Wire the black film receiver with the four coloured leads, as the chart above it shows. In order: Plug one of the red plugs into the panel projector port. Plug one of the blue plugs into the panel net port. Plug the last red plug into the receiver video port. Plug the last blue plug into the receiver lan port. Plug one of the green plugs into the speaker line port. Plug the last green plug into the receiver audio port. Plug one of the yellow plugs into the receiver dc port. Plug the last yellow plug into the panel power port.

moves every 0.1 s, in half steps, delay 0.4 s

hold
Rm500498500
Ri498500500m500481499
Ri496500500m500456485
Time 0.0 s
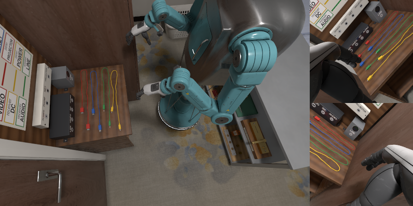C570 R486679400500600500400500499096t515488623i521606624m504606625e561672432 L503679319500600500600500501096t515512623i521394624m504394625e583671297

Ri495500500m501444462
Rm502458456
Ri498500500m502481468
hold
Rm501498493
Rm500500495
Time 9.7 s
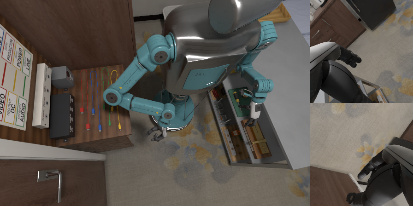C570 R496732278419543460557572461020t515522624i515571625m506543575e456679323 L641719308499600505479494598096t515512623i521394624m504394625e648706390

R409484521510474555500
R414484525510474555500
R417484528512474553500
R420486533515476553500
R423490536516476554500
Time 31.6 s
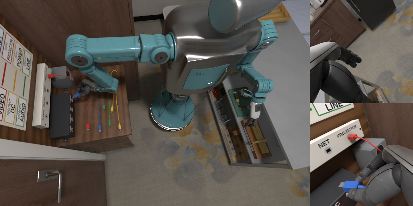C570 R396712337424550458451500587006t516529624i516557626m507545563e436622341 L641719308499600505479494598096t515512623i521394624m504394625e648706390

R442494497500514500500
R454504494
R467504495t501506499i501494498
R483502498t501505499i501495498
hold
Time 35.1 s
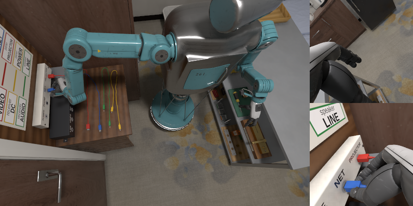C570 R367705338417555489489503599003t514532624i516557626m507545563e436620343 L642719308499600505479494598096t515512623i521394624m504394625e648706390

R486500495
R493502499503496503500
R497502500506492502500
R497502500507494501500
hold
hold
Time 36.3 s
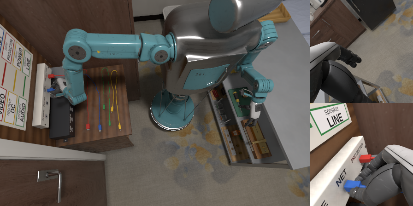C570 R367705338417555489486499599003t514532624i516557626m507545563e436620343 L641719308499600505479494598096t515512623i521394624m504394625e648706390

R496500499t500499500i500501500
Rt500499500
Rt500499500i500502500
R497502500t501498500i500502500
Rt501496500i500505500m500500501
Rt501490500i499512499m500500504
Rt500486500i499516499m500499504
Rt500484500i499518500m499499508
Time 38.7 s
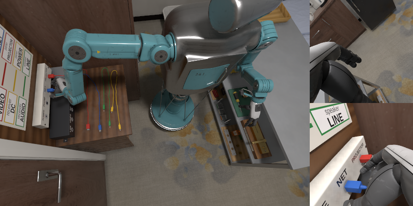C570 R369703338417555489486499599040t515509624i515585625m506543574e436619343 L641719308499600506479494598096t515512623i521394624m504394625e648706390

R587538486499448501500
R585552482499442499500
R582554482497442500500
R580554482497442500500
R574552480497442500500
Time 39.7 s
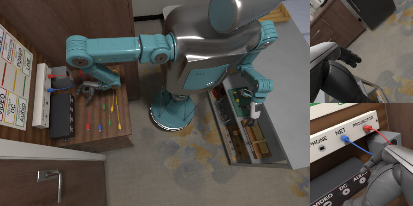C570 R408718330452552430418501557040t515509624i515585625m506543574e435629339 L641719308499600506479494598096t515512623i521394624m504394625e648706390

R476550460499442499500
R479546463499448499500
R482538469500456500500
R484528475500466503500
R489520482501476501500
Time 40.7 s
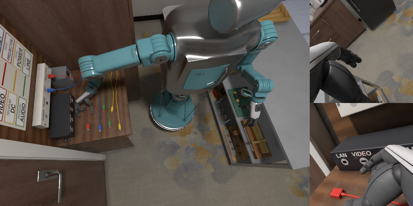C570 R403739313519550416402500479040t515509624i515585625m506543574e437654341 L641719308499600506479494598096t515512623i521394624m504394625e648706390

R502504489t500502500i500497500
R506508478t500505500i500494500
R509514465500502500500
R510518458500504500500t500504500i500495500
R510520455t500504500i500495500
R510520461500502500500i500495500e506516487
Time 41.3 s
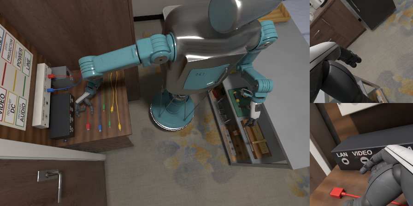C570 R403740312518550415402500479039t515510624i515584625m506543574e437654340 L641719308499600505479494598096t515512623i521394624m504394625e648706390

R507520471t501504500i500495500
R504520480t501504500i500495500
R502516489t500504500i500496500
R501514493t500504500i500496500
R501508496t500504500i500496500
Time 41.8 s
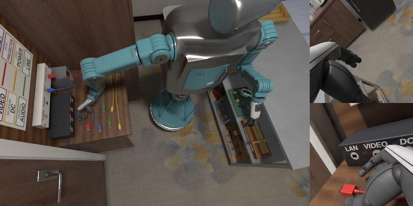C570 R406744301516550415402500481028t515516624i515575625m506543574e439657338 L641719308499600505479494598096t515512623i521394624m504394625e648706390

Rt500504500i500496500
Rt499504500i499495500
Rt499504500
Rt499504500i500495500
Rt499504500i500494500
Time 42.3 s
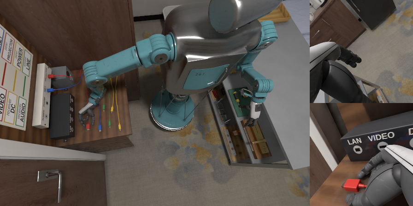C570 R406748299516550415402500481020t516521624i516570625m506543574e440659337 L641719308499600506479494598096t515512623i521394624m504394625e648706390

Rt499505500i500494500
Rt499505500i500494500
Rt499505500i500493500
Rt499501499i500497499
R500502500500500500500t500505498i501493497m500500499
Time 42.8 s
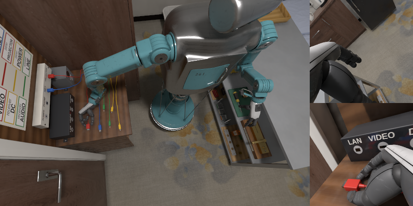C570 R406748299516550415402500481012t516526624i515564626m506543574e440659337 L641719308499600506479494598096t515512623i521394624m504394625e648706390

Rt501509497i502490496m500500497
Rt501512497i502489496
Rt500508498i501494498m500500497
Rt499505499i500496499m500500497
Rm500500497
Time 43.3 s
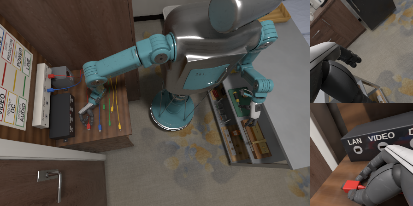C570 R406748299516550415402500481009t516528624i516560625m506543574e440659337 L641719308499600506479494598096t515512623i521394624m504394625e648706390

Rm500500497
Rm500500497
hold
R500500500500502500500
R500486500500506500500
R501468501500514500500
R501452501499524501500
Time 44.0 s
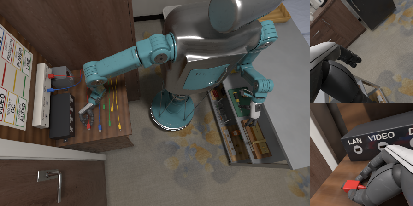C570 R406748299516550415402500481009t516528624i516560625m506544567e440659337 L641719308499600505479494598096t515512623i521394624m504394625e648706390

R504446504500536500500
R507462507499546499500
R508482509499554499500t501506499i501494499
R508498512500560500500t501507498i501493498m500500499
R507502514500562500500t501508498i501492497m500501498
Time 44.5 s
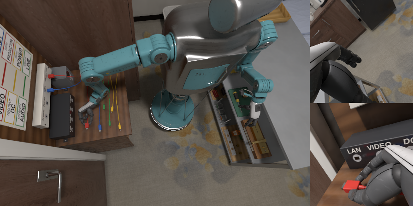C570 R406738300497550413400500503009t515528624i515560626m506544567e437649337 L641719308499600505479494598096t515512623i521394624m504394625e648706390

R508504512500560500500t501509498i501491497m500501498
R506504511500560500500t501510498i501491497m500501498
R504504511500562500500t502511497i502490497m500500498
R505504510500562500500
R503502508500562500500
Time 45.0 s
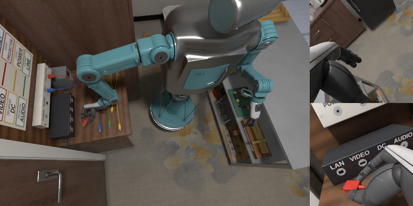C570 R406737304453550427416500554009t515529624i516560625m506545565e437648335 L641719308499600506479494598096t515512623i521394624m504394625e648706390

R501502508500560500500
R499504507500558500500
R495504506500554500500t501508498i501491497
R476506500500542500500t500505499i500494498
R456510496500526500500t500504500i500495499m500500501
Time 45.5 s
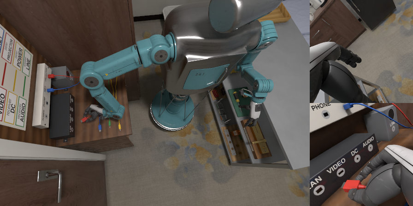C570 R406738307424550458452500588008t516529624i516560626m506545563e440653330 L641719308499600506479494598096t515512623i521394624m504394625e648706390

R454510494m500500502
R466508494500502500500t501506499
R480502496t501507498i501493498
Rt501505498i501495498
Rt501504499m500500501
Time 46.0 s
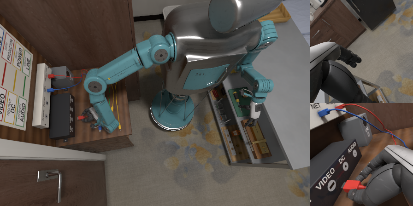C570 R399740308415550484482500598009t515528625i515561626m506545564e443659326 L641719308499600506479494598096t515512623i521394624m504394625e648706390

hold
Rm500499501
R497500500499502501500
R490502499497504500500
R486502498496504499500
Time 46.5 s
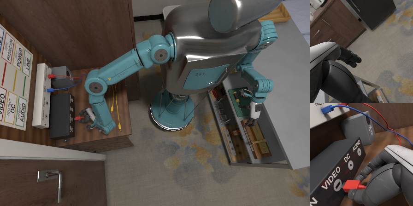C570 R396740307415550484481500598009t516528624i516561625m506545566e443659326 L641719308499600506479494598096t515512623i521394624m504394625e648706390

R486500498
R489500498
R493500499
R494500498
R493500499t501506499
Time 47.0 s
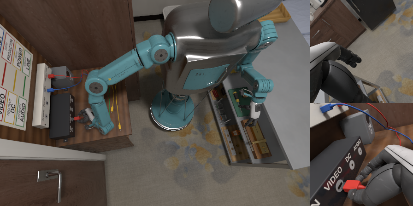C570 R393740307414549485484502599009t516528624i516561625m506544566e443659326 L641719308499600505479494598096t515512623i521394624m504394625e648706390

R493500499t501508498i501494498
Rt501506499i501495499m500501499
Rt501507498i501494498
Rt502508498i501493498m500501498
Rt502509498i501491498
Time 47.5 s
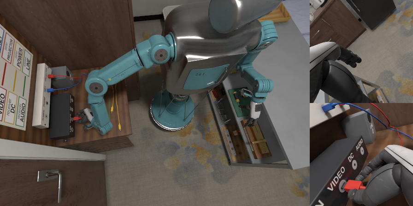C570 R393740307415550485484502599008t516528624i516560625m506544566e443660326 L641719308499600505479494598096t515512623i521394624m504394625e648706390

Rt501511497i501490497m500500498
R499500501
R500500500
R503500500
R507500501t501509498i501492498
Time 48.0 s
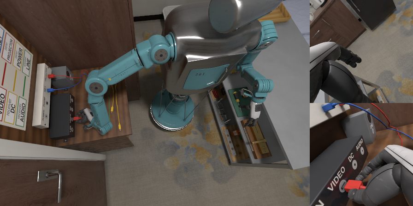C570 R393740307415550485484502599008t516529624i516560625m506545564e443660326 L642719308499600505479494598096t515512623i521394624m504394625e648706390

R509500502t501505499i500495499
R507500501t501504499i500496499m500500501
R504500501m500500502
Rm500499503
R501500501
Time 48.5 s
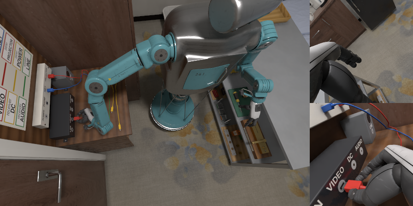C570 R394740307414549485484502599008t516529624i515561626m506545563e443659326 L641719308499600506479494598096t515512623i521394624m504394625e648706390

hold
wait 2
R497498497505500497500
R494496495511498494500
R491496495508498494500
R491498498
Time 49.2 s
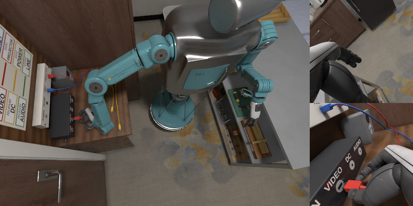C570 R394740307415550485484502599008t516529624i515561626m506544566e443659326 L641719308499600506479494598096t515512623i521394624m504394625e648706390

R493500499
R494500498
R494500498
R494500498i501494498
Rt501506499i501493498
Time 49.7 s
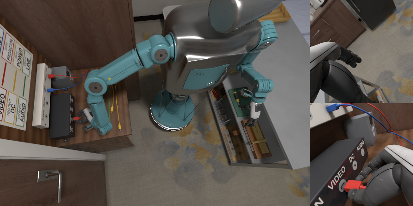C570 R393740307416553486483498598008t516529624i515561626m506544566e443659326 L641719308499600505479494598096t515512623i521394624m504394625e648706390

Rt501507499i501492498m500501499
Rt501508499i501491498m500501498
Rt501509498i501490497
Rt502510497i502489496m500501498
R496500499500502500500t502519494i503481493m500500499
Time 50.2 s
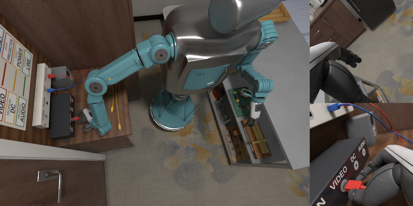C570 R392740306416553486483498598008t516529624i515561625m506544566e443659326 L642719308499600505479494598096t515512623i521394624m504394625e648706390

R494500500496502499500t504530488i506470486m500500501
R493500499493504499500t505535484i507466482m500499500
R491500498490506499500t505535484i507466482
R490500496492506501500m500500499
R487498497494504500500
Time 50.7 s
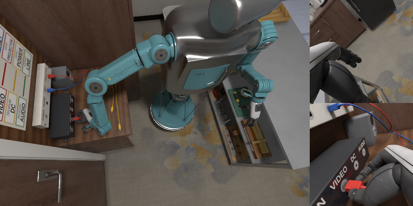C570 R392740306417554487483498599007t515530624i516560625m507545564e443659326 L641719308499600505479494598096t515512623i521394624m504394625e648706390

R483498495m500501499
R480498496497500500500
R478500494
R476498494
R477500493
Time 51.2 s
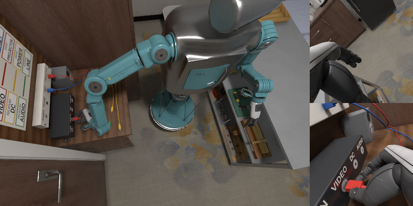C570 R391740306417554487487504599006t515531624i516560625m507545563e443658326 L642719308499600505479494598096t515512623i521394624m504394625e648706390

R483498493
Rt505533485i507464481
hold
R487500497501498501500
R494502500506496502500
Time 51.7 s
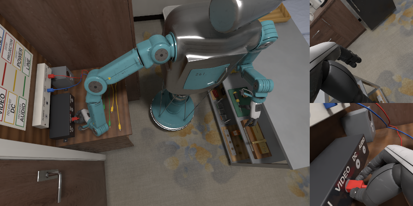C570 R390739305417554487488505599006t514532623i515561626m507545563e443658326 L642719308498600505479494598096t515512623i521394624m504394625e648706390

R496502502507494504500e504500493
hold
hold
R494500500
hold
R499502499500500500500
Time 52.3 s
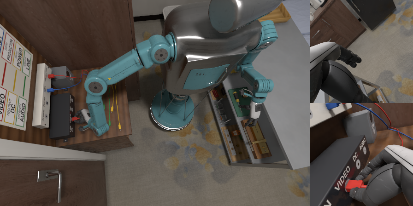C570 R390740306417554487485501599006t515532623i516561626m507545563e443658325 L641719308499600505479494598096t515512623i521394624m504394625e648706390

hold
hold
hold
R500500500
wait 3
Rt503533486i506466482
R497500500t501516495i503482494
R494500500t500499500i500500501
R493500499i500501500
Rt500499500i499501500
Rt501499500i500501499
Rt501497499i500503499
Rt501491500i500510499m500501503
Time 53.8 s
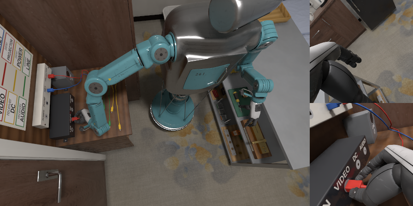C570 R390740306417554487485501599009t515529624i516562627m507545563e443658325 L642719308499600505479494598096t515512623i521394624m504394625e648706390

Rt500486500i499515499m500499506
Rt500484501i499517500m500499506
Rm500500506
Rt500494500m500499505
Rm500499505
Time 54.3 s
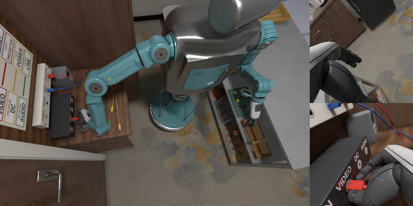C570 R389740306417553487485501599018t515524624i516569625m507546564e443658325 L641719308499600506479494598096t515512623i521394624m504394625e648706390

hold
hold
hold
hold
hold
